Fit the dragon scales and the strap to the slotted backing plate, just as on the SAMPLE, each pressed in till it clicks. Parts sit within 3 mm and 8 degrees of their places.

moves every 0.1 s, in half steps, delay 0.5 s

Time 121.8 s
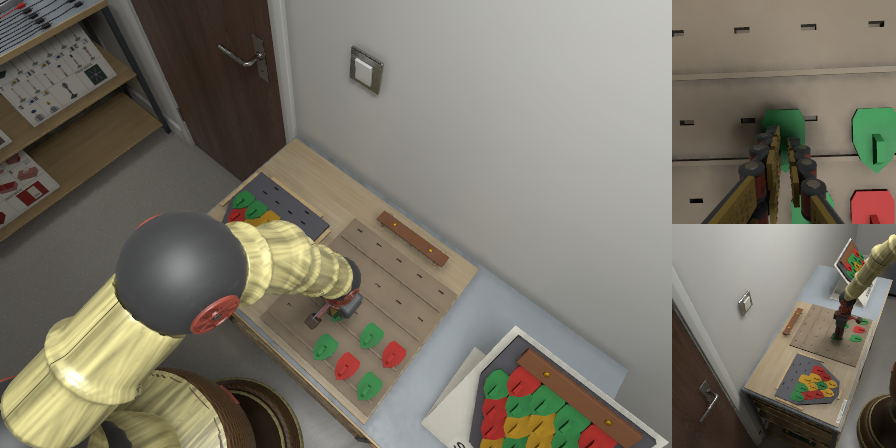C563 R508746318504600506575502434006e466585281

R480440523
R463450550498500501500
R445472572497500503500
R435490586494500506500
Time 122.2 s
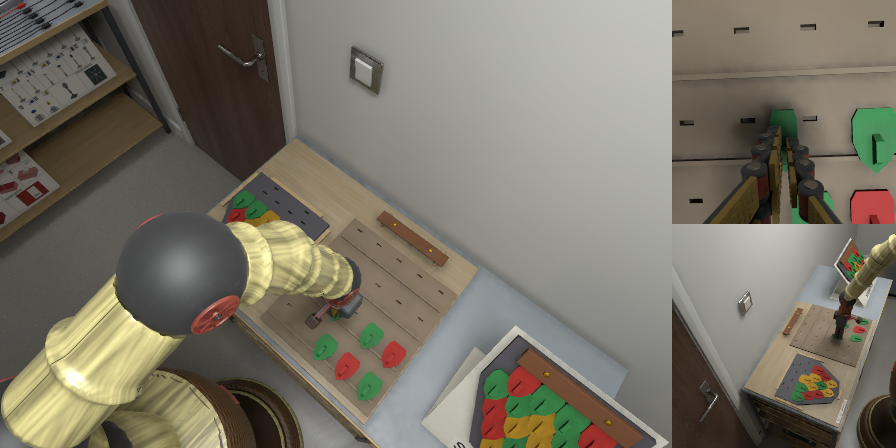C563 R508744318504600507575502434004e465583280

R434496588494500506500
R435498586494500506500
R435498584494500508500
R435496584492500509500
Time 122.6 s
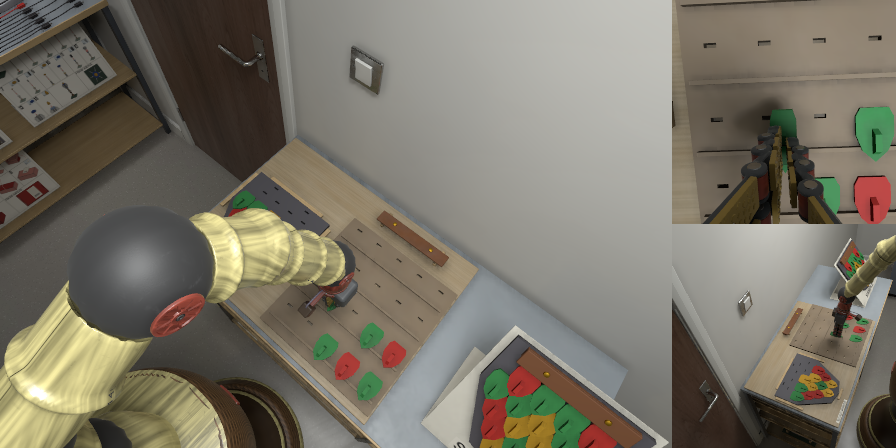C563 R503735325504600506575501434003e457578282

R435498586492500509500
R435500586494502508500
R436506583494502508500
R444516575496500506500
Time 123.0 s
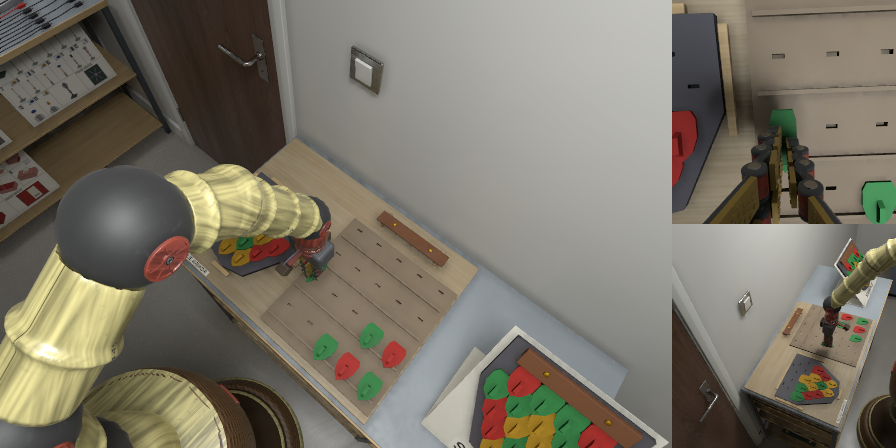C563 R489734344500600500575500434003e452582294

R454526559497500505500
R473530534
R491524511
R499514498
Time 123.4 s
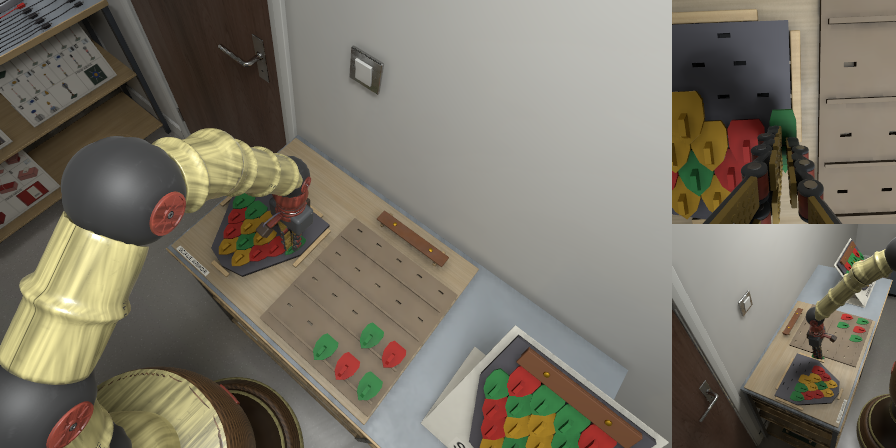C563 R476735362495600493575499434003e447588306

hold
hold
hold
R502500499
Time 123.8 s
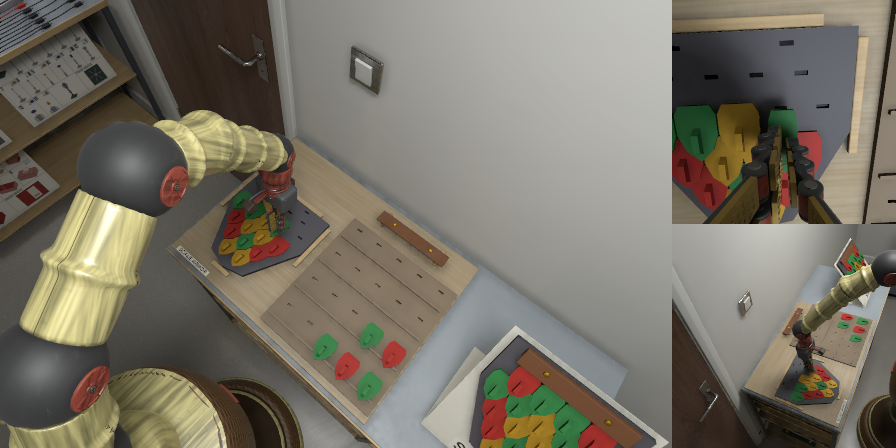C563 R468741374492599490575499434004e446594314

R504502499
R503506497
R501506497
R499508498498500501500
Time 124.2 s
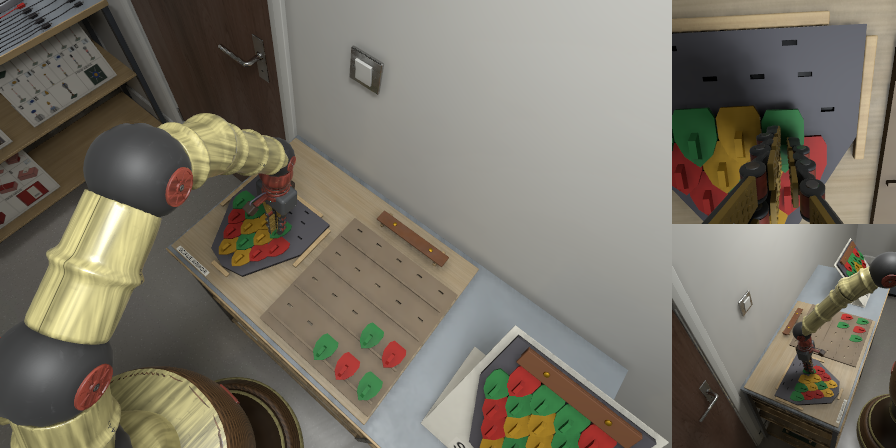C563 R468742373492599491575500433006e446595314

R499506498
R501508497499500503500
R501508497499500503500
R501510496497500503500
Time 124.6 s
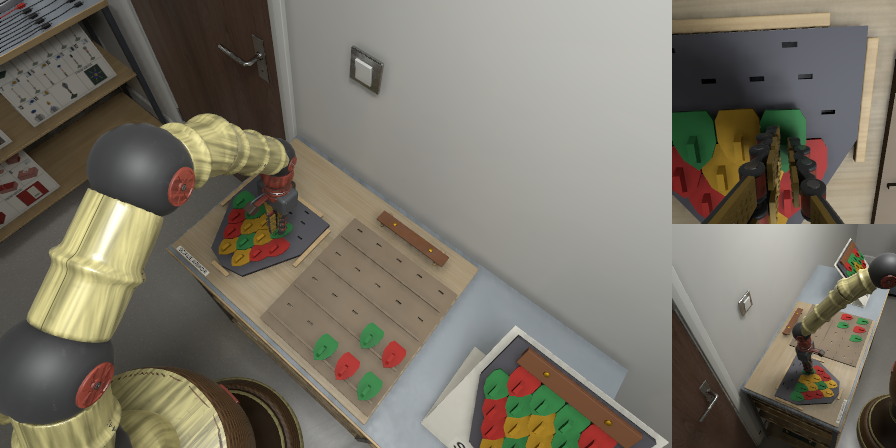C563 R468743373492599491575500433007e446596314

R499514496495500504500
R499516496
hold
hold
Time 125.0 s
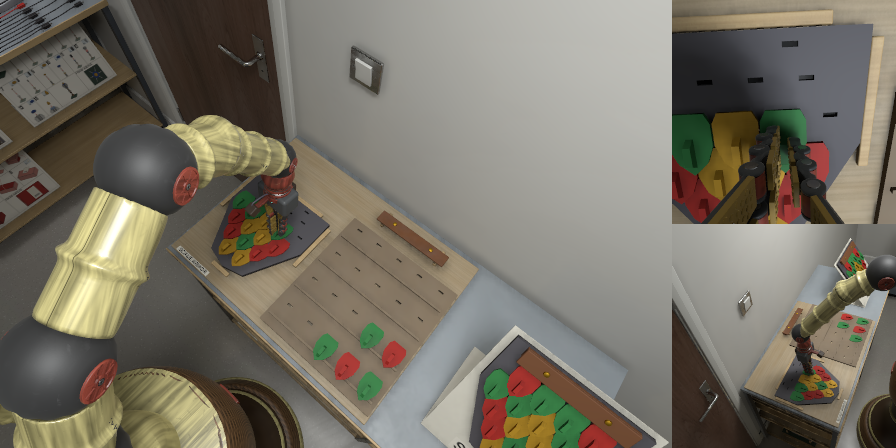C563 R468745374491599490575500434007e447597316

R501504496502500499513
R499496498503500497500
R499494498
hold
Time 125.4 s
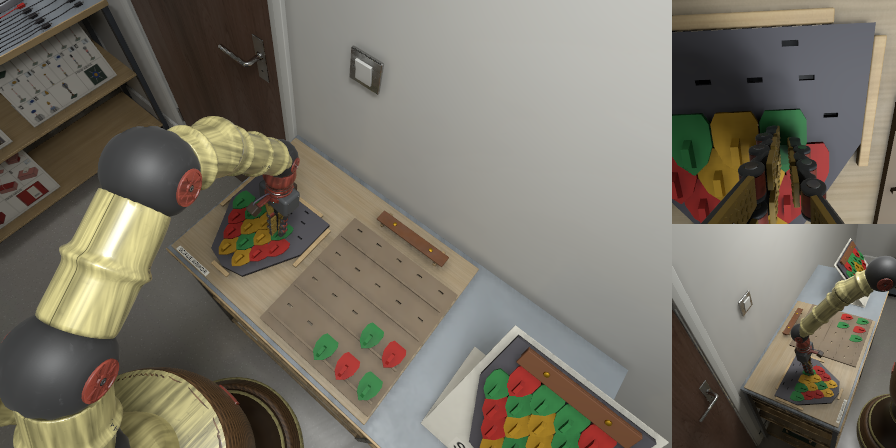C563 R468745374490599489575500434007e447599317

R501496496502500499500
hold
hold
hold
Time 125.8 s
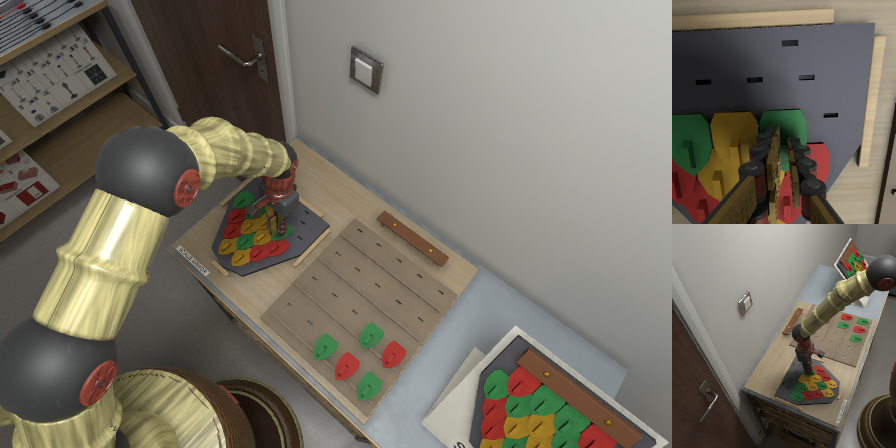C563 R468745373492599490575500434007e447597316

hold
R499486496
R500474494
R509460474
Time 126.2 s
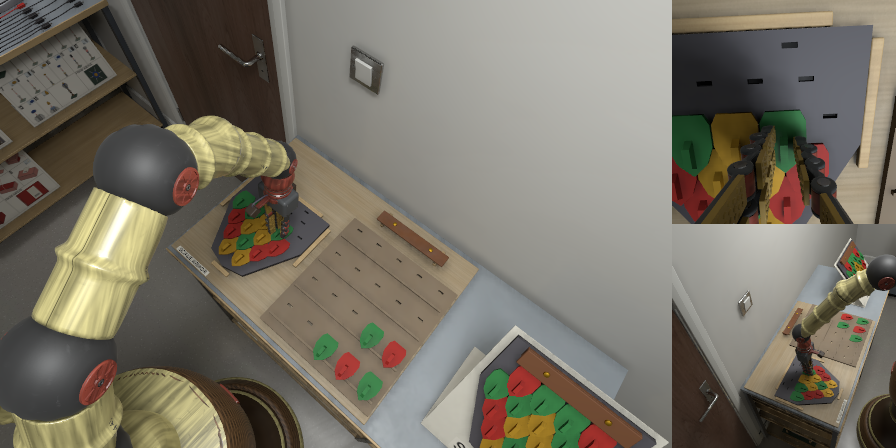C563 R468745374492599491575500434020e447597315

R521456449
R532464423
R537480406
R538492397
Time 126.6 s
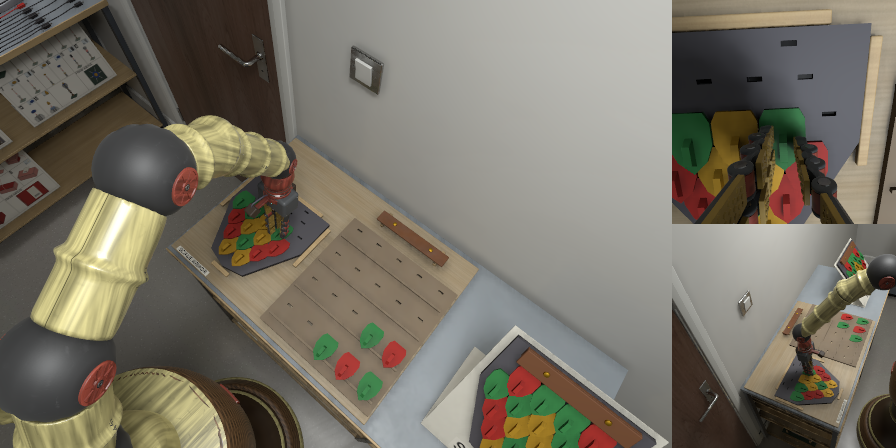C563 R468743373492599491575500434020e446595314

R539496399
R538498397
R538498397
R538496397
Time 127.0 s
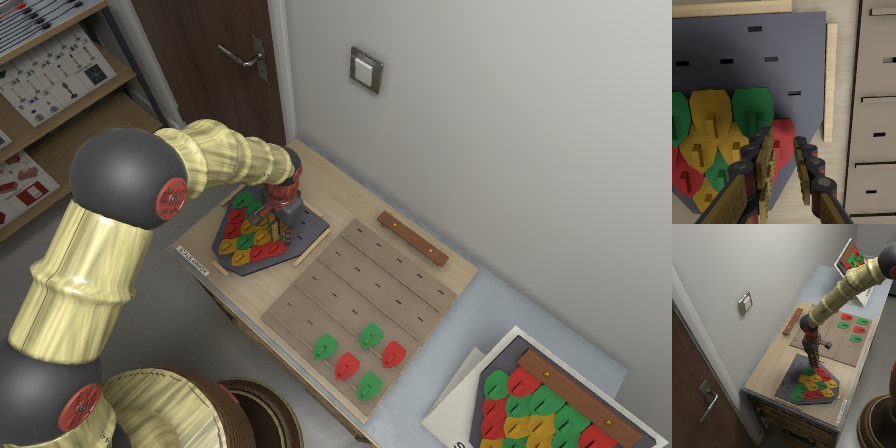C563 R474737359492599492575501434020e448587304

R538496397
R539498399
R538498397
R538500397
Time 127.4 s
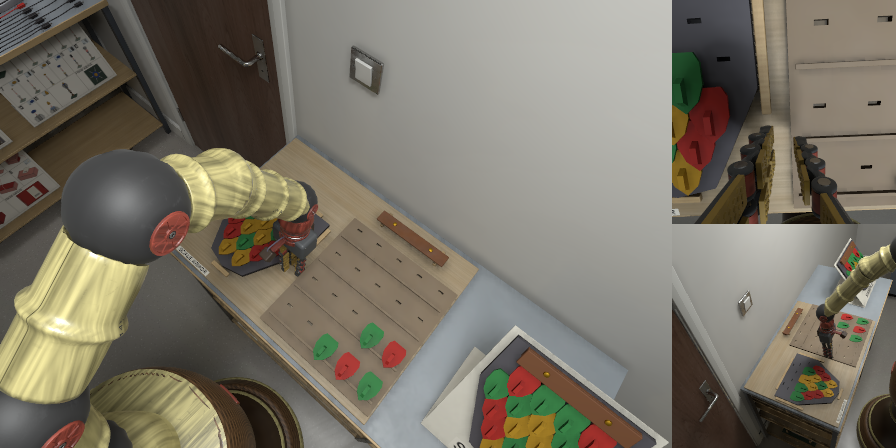C563 R482737338492599492575501433020e453582293

R539500399
R536506409
R530514423
R518520452
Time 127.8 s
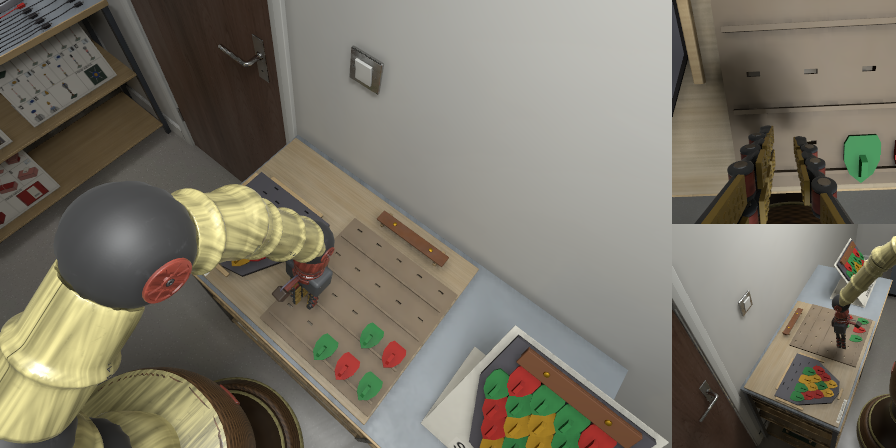C563 R490737317492599492575501433020e457579282

R508520479
R503512495
hold
hold
